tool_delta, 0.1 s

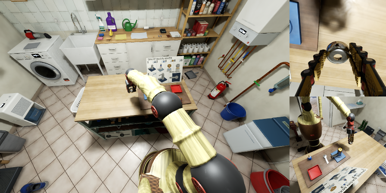R -124 731 607, -11 95 29, -92 1 -38, 50. Camera 1738, 0 81 58, 100 0 0

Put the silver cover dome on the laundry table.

R516502550498499495491
